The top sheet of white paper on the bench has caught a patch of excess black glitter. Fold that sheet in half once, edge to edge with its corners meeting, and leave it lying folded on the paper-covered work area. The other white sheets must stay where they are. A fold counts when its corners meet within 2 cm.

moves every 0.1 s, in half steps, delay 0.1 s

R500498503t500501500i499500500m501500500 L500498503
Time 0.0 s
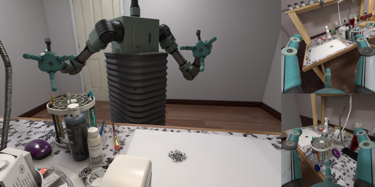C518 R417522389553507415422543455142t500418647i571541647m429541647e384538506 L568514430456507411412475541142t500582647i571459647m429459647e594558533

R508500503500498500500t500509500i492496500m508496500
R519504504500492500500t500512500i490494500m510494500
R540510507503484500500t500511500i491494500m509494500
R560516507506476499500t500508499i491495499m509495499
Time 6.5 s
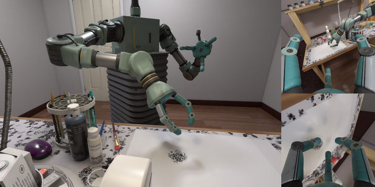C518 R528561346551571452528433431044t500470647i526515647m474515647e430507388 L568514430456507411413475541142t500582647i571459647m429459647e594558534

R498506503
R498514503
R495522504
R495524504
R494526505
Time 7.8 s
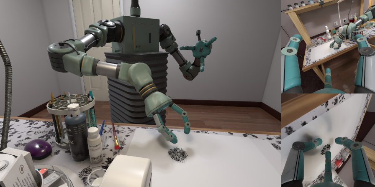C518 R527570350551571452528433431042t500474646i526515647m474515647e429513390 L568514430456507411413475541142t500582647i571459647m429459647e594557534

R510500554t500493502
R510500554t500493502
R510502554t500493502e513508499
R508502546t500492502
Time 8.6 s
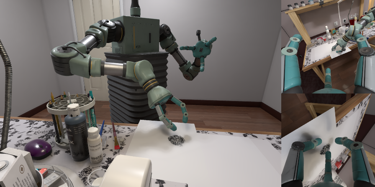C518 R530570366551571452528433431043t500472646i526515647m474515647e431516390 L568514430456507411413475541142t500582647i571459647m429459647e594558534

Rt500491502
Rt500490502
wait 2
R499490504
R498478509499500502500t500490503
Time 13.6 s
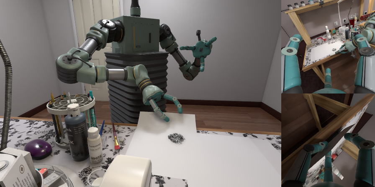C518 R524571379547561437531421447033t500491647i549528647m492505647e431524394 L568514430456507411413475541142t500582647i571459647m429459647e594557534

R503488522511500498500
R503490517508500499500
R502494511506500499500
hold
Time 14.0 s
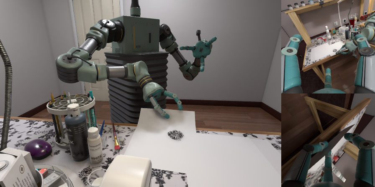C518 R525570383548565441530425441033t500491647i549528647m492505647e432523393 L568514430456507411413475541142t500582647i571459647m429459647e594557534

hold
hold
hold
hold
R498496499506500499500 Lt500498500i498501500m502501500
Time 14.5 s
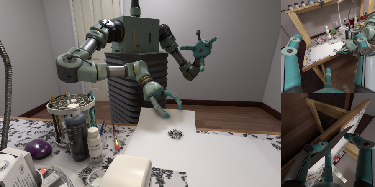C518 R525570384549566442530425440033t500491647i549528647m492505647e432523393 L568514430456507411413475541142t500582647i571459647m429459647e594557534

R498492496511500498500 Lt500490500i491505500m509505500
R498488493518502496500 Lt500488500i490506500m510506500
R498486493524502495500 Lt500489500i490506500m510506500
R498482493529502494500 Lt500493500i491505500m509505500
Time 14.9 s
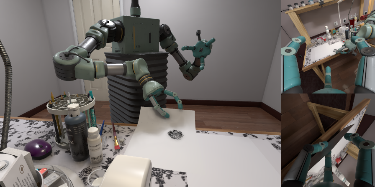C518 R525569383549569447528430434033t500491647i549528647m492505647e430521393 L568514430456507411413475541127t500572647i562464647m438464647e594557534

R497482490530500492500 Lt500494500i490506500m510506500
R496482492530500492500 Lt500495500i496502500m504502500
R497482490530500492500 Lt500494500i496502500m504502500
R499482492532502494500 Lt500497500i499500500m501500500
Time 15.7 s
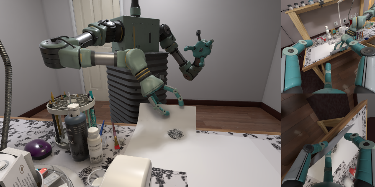C518 R524563379555581479522461410033t500491647i549528647m492505647e422508391 L568514430456507411413475541099t500561647i548472647m452472647e594557534

R495482486530500492500
R494480481530500492500
R495480479532500494500 L497498500
R495478476532500494500 L493500492501500496500
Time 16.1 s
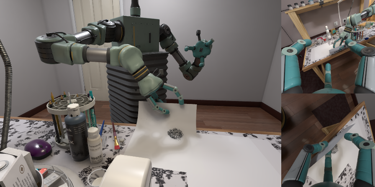C518 R524561377559581493521477405033t500491647i549528647m492505647e420505391 L568514430456507411413475541099t500558647i550471647m450471647e594557534

R495476476529500494500 L484506481503502490500
R493476475529502494500 L474514464506502482500
R493476475530500492500 L463520448511502475500
R493478472530500492500 L455524437512502469500
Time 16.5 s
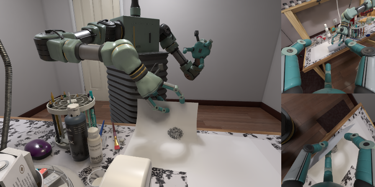C518 R523556372562577511519498402033t500491647i549528647m492505647e420503390 L563517423456515412411482542099t500558647i550471647m450471647e596555527

R492476467530500492500 L451526432515504466500
R491474458530500492500 L450528429515504466500e504466406
R488474449530500492500 L450528429515504466500
R485478437526500495500 L448528429513504465500
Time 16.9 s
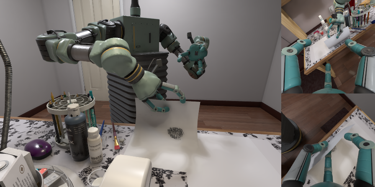C518 R521552365566571524520515403033t500491647i549528647m492505647e423504389 L555522411458531414410496543099t500558647i550471647m450471647e598550514

R483484425522500497500 L449526431513502465500
R484496421511500498500 L450528429513502465500
R484510424500500500500 L450528429513504465500e475452405
R485524432488500503500e564522495 L448528429513504465500e471446407
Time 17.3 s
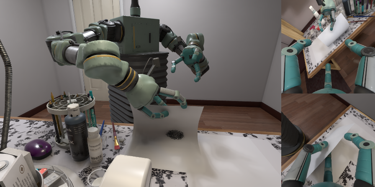C518 R518551349567566533521526406033t500491647i549528647m492505647e436505386 L544529395466549419412515546099t500558647i550471647m450471647e595540492

R485534442479500505500e551526498 L448528429515504466500e479428407
R488540456476502505500 L449528428514502468500e483408408
R490538463475502507500 L451530424512502469500e478400412
R492532470476500505500 L454532424510502473500e465410420
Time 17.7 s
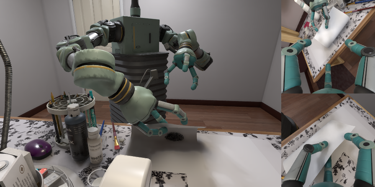C518 R515558339566571525520515403033t500491647i549528647m492505647e441508386 L536535382476561424417528549099t500558647i550471647m450471647e592529479

R493530475479500505500 L458532425508502479500e452424427
R496528482481500506500 L464534427506502485500e445438437
R496526485482502504500 L469532430504502491500e442452447
R498522489483500503500 L475532432e439472458
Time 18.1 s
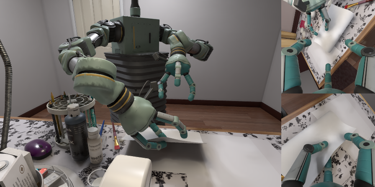C518 R514565333563576514520502402033t500491647i549528647m492505647e442510386 L528543366484568429423537552099t500558647i550471647m450471647e582511462

R496518492486500502500 L479532435e436484463
R500508497 L480530436e427494464
R499502502496502502500 L481528439
L484524451
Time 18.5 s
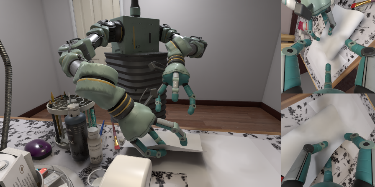C518 R514568331562578509520496402033t500491647i549528647m492505647e442511387 L524550352484569429423537552099t500558647i550471647m450471647e569509456

L488518466
L492508484
hold
hold
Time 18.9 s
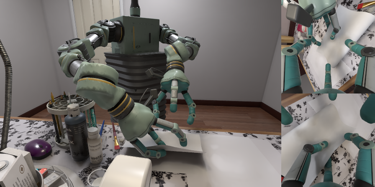C518 R514568331562578509519496402033t500491647i549528647m492505647e441511387 L523553347484568429423536552099t500558647i550471647m450471647e562509454

hold
hold
hold
L500494507
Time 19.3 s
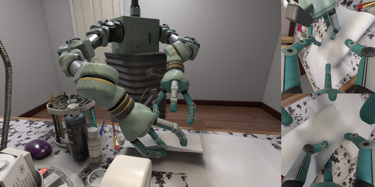C518 R514568331562578509519496402033t500491647i549528647m492505647e441511387 L522553347484568429423536552099t500558647i550471647m450471647e562509454

R501494506
hold
hold
hold
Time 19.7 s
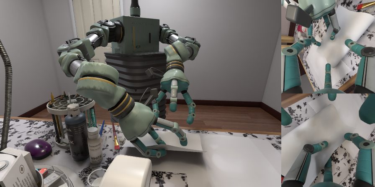C518 R514568332562578509519496402033t500491647i549528647m492505647e441511387 L522552348484568429423536552099t500558647i550471647m450471647e563509454

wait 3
R500496500500496500500 L497506498500496500500
R502496497500494500500 L493518492500492500500
R504496495500492500500 L491530488500490500500e454502488
R504496495500492500500 L493536490500490500500
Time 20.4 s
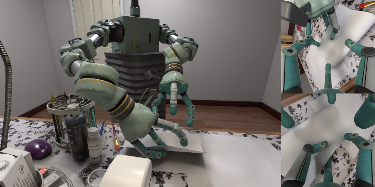C518 R514568331562578511523496403033t500491647i549528647m492505647e445511386 L522556346487568428421536549099t500558647i550471647m450471647e558510453

R504496495500494500500 L495534494498492499500
R504498498500494500500 L498532503
R502498501 L500528510
R501500506 L504524515
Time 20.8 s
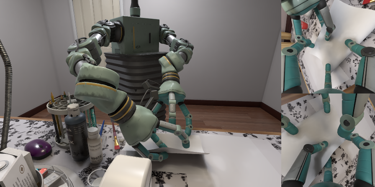C518 R515568329562577514527496404033t500491647i549528647m492505647e452510386 L521563345489568428419537546099t500558647i550471647m450471647e554512453

L503520520
R498500506 L502516524
R499500504 L501514523
L501514518
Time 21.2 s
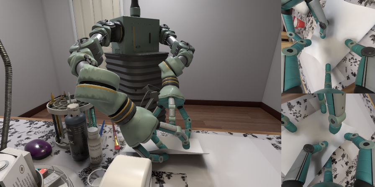C518 R514569329562578514527496404033t500491647i549528647m492505647e452510386 L521566347490568427419537546099t500558647i550471647m450471647e556515454

L502512511
R498496506 L501508508
L501504506
hold
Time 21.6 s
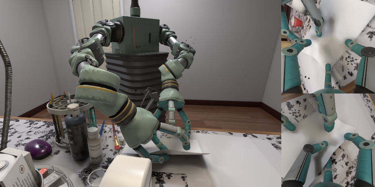C518 R515569329562578514527496404033t500491647i549528647m492505647e453510386 L522569349489568427419537546099t500558646i550471647m450471647e558517455

Lt500501500
hold
hold
Lm499500499
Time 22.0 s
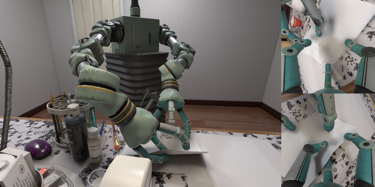C518 R515569329562578514526496404033t500491647i549528647m492505647e453510386 L522569349489568428419537546099t500558646i550471647m450471647e558517455

hold
R498494509
Lt500502500m499500500
hold
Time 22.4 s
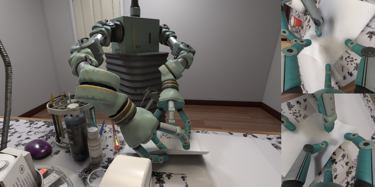C518 R514569329561578514526496404033t500491647i549528647m492505647e452511386 L522569349489568428419537546099t500558646i550471647m450471646e558517455

hold
R501496506
hold
hold
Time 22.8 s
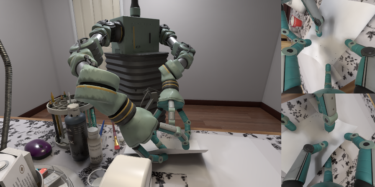C518 R514569329561578514526496404033t500491647i549528647m492505647e452511386 L522569349489568428419537546099t500558646i550471647m450471646e558517455

Lt500502500
hold
Lt500503500
hold
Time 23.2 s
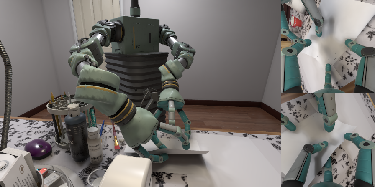C518 R515569329562578514526496404033t500491647i549528647m492505647e452511386 L522569349489568428419537546099t500558647i550471647m450471646e558517455

hold
hold
hold
hold
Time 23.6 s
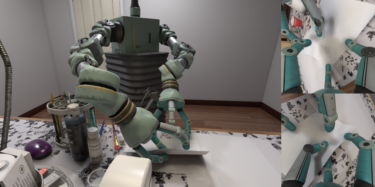C518 R515569329562578514527496404033t500491647i549528647m492505647e452511386 L522569349489568428419537546100t500558647i550471647m450471646e558517455

hold
hold
hold
hold
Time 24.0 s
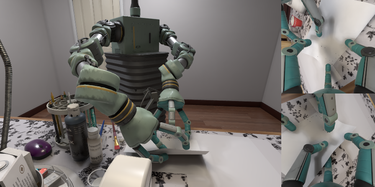C518 R515569329562578514527496404033t500491647i549528647m492505647e452511386 L522569349489568428419537546100t500558647i550471647m449471646e558517455

hold
hold
hold
hold
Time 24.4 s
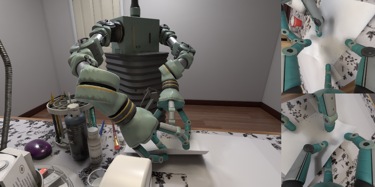C518 R515569329562578514526496404033t500491647i549528647m492505647e452511386 L522569349489568428419537546100t500558647i550471647m449471646e558517455

hold
hold
hold
hold
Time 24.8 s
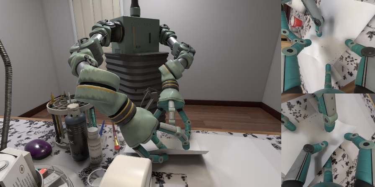C518 R515569329562578514526496404033t500491647i549528647m492505647e452511386 L522569349489568428419537546100t500558647i550471647m449471646e558517455

Lt500503500
hold
hold
hold
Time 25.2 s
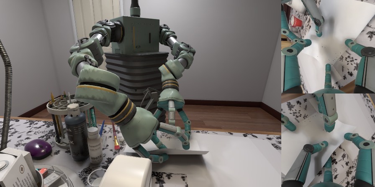C518 R515569329562578514526496404033t500491647i549528647m492505647e452511386 L522569349489568428419537546100t500558647i550471647m449471646e558517455

hold
hold
hold
hold
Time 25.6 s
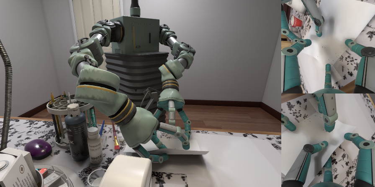C518 R515569329562578514526496404033t500491647i549528647m492505647e452511386 L522569349489568428419537546100t500558647i550471647m449471646e558517455

hold
hold
hold
hold
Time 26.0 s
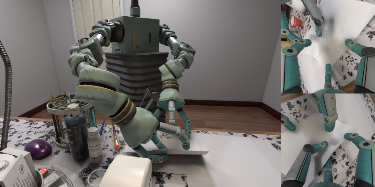C518 R515569329562578514527496404033t500491647i549528647m492505647e452511386 L522569349489568428419537546100t500558647i550471647m449471646e558517455

hold
hold
hold
hold
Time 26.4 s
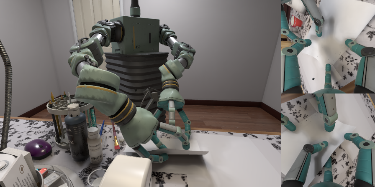C518 R515569329562578514527496404033t500491647i549528647m492505647e452511386 L522569349489568428419537546100t500558647i550471647m449471646e558517455

hold
hold
hold
hold
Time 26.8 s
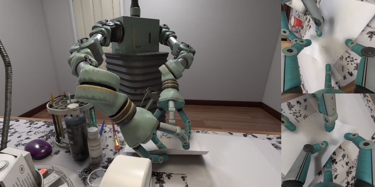C518 R515569329562578514527496404033t500491647i549528647m492505647e452511386 L522569349489568428419537546100t500558647i550471647m449471646e558517455

hold
hold
hold
hold
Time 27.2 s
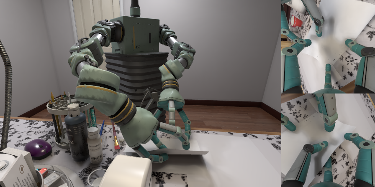C518 R515569329562578514526496404033t500491647i549528647m492505647e452511386 L522569349489568428419537546100t500558647i550471647m449471646e558517455

hold
hold
hold
hold
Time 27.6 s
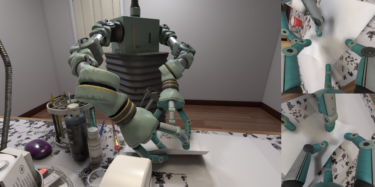C518 R515569329562578514526496404033t500491647i549528647m492505647e452511386 L522569349489568428419537546100t500558647i550471647m449471646e558517455

hold
hold
hold
hold
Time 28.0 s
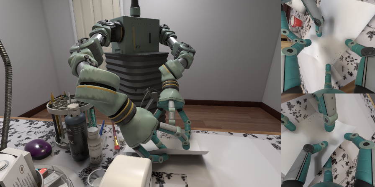C518 R515569329562578514526496404033t500491647i549528647m492505647e452511386 L522569349489568428419537546100t500558647i550471647m449471646e558517455

hold
hold
hold
hold
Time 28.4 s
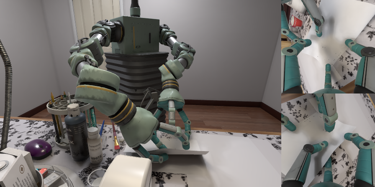C518 R515569329562578514527496404033t500491647i549528647m492505647e452511386 L522569349489568428419537546100t500558647i550471647m449471646e558517455

hold
hold
hold
hold
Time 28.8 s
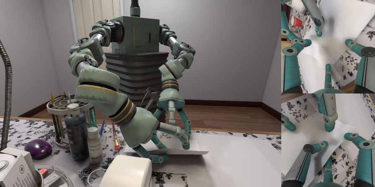C518 R515569329562578514526496404033t500491647i549528647m492505647e452511386 L522569349489568428419537546100t500558647i550471647m449471646e558517455

hold
hold
hold
hold
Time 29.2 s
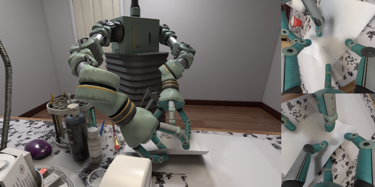C518 R515569329562578514526496404033t500491647i549528647m492505647e452511386 L522569349489568428419537546100t500558647i550471647m449471646e558517455

hold
hold
hold
hold
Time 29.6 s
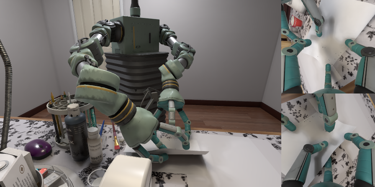C518 R515569329562578514527496404033t500491647i549528647m492505647e452511386 L522569349489568428419537546100t500558647i550471647m449471646e558517455

hold
hold
hold
hold
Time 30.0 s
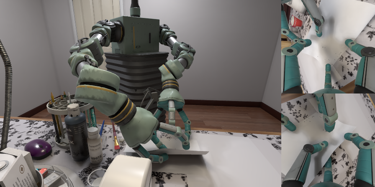C518 R515569329562578514526496404033t500491647i549528647m492505647e452511386 L522569349489568428419537546100t500558647i550471647m449471646e558517455

hold
hold
hold
hold
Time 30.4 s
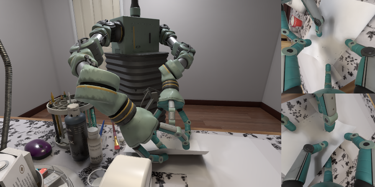C518 R515569329562578514526496404033t500491647i549528647m492505647e452511386 L522569349489568428419537546100t500558647i550471647m449471646e558517455

hold
hold
hold
hold
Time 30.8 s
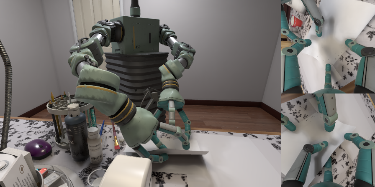C518 R515569329562578514527496404033t500491647i549528647m492505647e452511386 L522569349489568428419537546100t500558647i550471647m449471646e558517455

hold
Lt500503500
hold
hold
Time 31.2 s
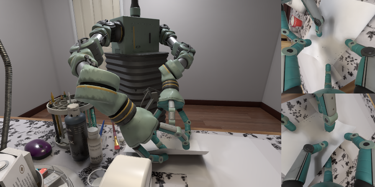C518 R515569329562578514527496404033t500491647i549528647m492505647e452511386 L522569349489568428419537546100t500558647i550471647m449471646e558517455

hold
R498494506t500496500i493496501m496502500
R499492504t500476499i478487500m478512499
R499490504t500466498i486492500m471516498
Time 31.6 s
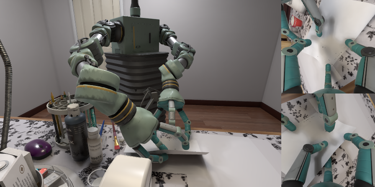C518 R514569329561578514527496404033t500489647i546526647m491506647e452510386 L522569349489568428419537546100t500558647i550471647m449471646e558517455

R500488503497500500500t500468499i499499499m471517499
R498488499494500501500t500475500i511507499m477513500
R496488495492500501500t500487501
R497486490487500501500i507504500
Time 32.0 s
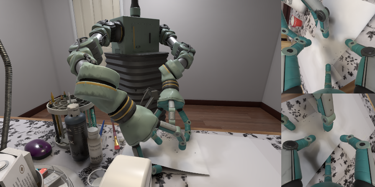C518 R514568328561578512527494404079t500451646i541524647m459524646e452510386 L522569349489568428419537546100t500559647i550471647m449471646e558517455

R498486489483500503500
R496484485483500503500
R491478486483500503500 L499496504
R478458489480500503500 L499484504
